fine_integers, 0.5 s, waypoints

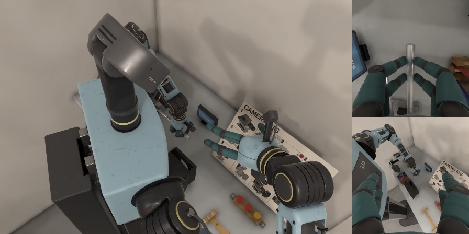R 282 -106 586, 4 84 -54, 96 -18 -22, 112, tips 19 -66 131, 19 66 131, -19 66 131, -19 -66 131. L 315 284 75, 13 5 -99, -93 -33 -14, 8, tips 18 12 130, 19 -12 131, -19 -12 130, -19 12 130. Base. Camera 19 -397 1113, 23 58 -78, 93 -36 0
28177,-10644,58650,-18058,-13307,-7727,11170,1857,-6585,13116,1857,6569,13121,-1857,6569,13122,-1857,-6569,13122,31483,28352,7532,-24715,17416,-1215,755,1840,1195,12957,1857,-1180,13052,-1857,-1209,13009,-1857,1188,13009,0,0,0

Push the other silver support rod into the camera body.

28163,-10623,58659,-18055,-13314,-7739,11170,1857,-6583,13117,1857,6567,13123,-1857,6567,13123,-1857,-6567,13123,31217,29159,7561,-24708,17417,-1205,0,1832,-1390,11379,1857,2813,9961,-1857,2549,10204,-1857,-2610,10307,3,-18,-3
